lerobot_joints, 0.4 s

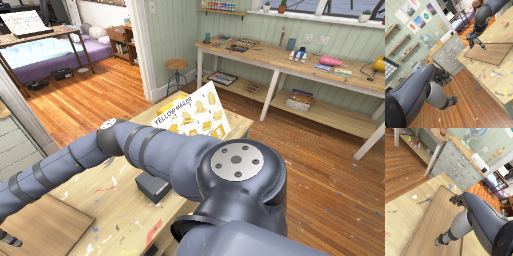R joints 73 18 -93 74 40 -63 74, 660 -55 106, 1 0 -100, 100 -5 1, 96, tips 15 -12 123, 21 106 124, 4 106 125, -13 107 122, -28 105 102. L joints 118 85 -122 133 63 -42 35, 461 265 283, 19 -9 -98, -89 41 -21, 40, tips 15 -19 124, 21 -74 125, 4 -75 125, -12 -75 122, -27 -77 109. Torso joints 804. Base. Head -68 41. Camera 82 -78 684, 28 -70 -66, -93 -38 0
{"right_j1.pos": 73.0, "right_j2.pos": 18.4, "right_j3.pos": -92.8, "right_j4.pos": 74.2, "right_j5.pos": 40.1, "right_j6.pos": -62.7, "right_j7.pos": 73.5, "right_grip.pos": 100, "right_thumb_x.pos": 15.3, "right_thumb_y.pos": -12.5, "right_thumb_z.pos": 122.6, "right_index_x.pos": 20.9, "right_index_y.pos": 106.1, "right_index_z.pos": 123.9, "right_middle_x.pos": 4.2, "right_middle_y.pos": 106.5, "right_middle_z.pos": 125.3, "right_ring_x.pos": -12.8, "right_ring_y.pos": 106.9, "right_ring_z.pos": 121.8, "right_little_x.pos": -27.9, "right_little_y.pos": 104.6, "right_little_z.pos": 102.1, "left_j1.pos": 118.4, "left_j2.pos": 85.1, "left_j3.pos": -122.2, "left_j4.pos": 133.2, "left_j5.pos": 63.4, "left_j6.pos": -41.8, "left_j7.pos": 34.9, "left_grip.pos": 42, "left_thumb_x.pos": 15.2, "left_thumb_y.pos": -19.1, "left_thumb_z.pos": 124.4, "left_index_x.pos": 21.0, "left_index_y.pos": -74.3, "left_index_z.pos": 125.2, "left_middle_x.pos": 3.9, "left_middle_y.pos": -74.6, "left_middle_z.pos": 125.1, "left_ring_x.pos": -12.1, "left_ring_y.pos": -74.9, "left_ring_z.pos": 122.0, "left_little_x.pos": -27.3, "left_little_y.pos": -77.1, "left_little_z.pos": 109.4, "t1.pos": 804.3, "forward.pos": 0.0, "left.pos": 0.0, "turn_left.pos": 0.0, "pan.pos": -67.9, "tilt.pos": 41.0}

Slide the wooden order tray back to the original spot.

{"right_j1.pos": 78.7, "right_j2.pos": 28.6, "right_j3.pos": -91.5, "right_j4.pos": 95.1, "right_j5.pos": 43.3, "right_j6.pos": -73.3, "right_j7.pos": 77.6, "right_grip.pos": 100, "right_thumb_x.pos": 15.8, "right_thumb_y.pos": -12.1, "right_thumb_z.pos": 122.7, "right_index_x.pos": 20.9, "right_index_y.pos": 105.5, "right_index_z.pos": 123.6, "right_middle_x.pos": 4.1, "right_middle_y.pos": 106.7, "right_middle_z.pos": 125.2, "right_ring_x.pos": -12.0, "right_ring_y.pos": 106.3, "right_ring_z.pos": 121.9, "right_little_x.pos": -27.8, "right_little_y.pos": 104.7, "right_little_z.pos": 102.2, "left_j1.pos": 118.4, "left_j2.pos": 85.1, "left_j3.pos": -122.2, "left_j4.pos": 133.2, "left_j5.pos": 63.3, "left_j6.pos": -41.8, "left_j7.pos": 35.0, "left_grip.pos": 42, "left_thumb_x.pos": 15.3, "left_thumb_y.pos": -18.7, "left_thumb_z.pos": 124.5, "left_index_x.pos": 20.9, "left_index_y.pos": -74.4, "left_index_z.pos": 125.1, "left_middle_x.pos": 3.9, "left_middle_y.pos": -74.6, "left_middle_z.pos": 125.0, "left_ring_x.pos": -12.1, "left_ring_y.pos": -74.9, "left_ring_z.pos": 121.9, "left_little_x.pos": -27.2, "left_little_y.pos": -77.2, "left_little_z.pos": 109.4, "t1.pos": 804.6, "forward.pos": 0.0, "left.pos": 0.0, "turn_left.pos": 0.0, "pan.pos": -67.8, "tilt.pos": 41.0}
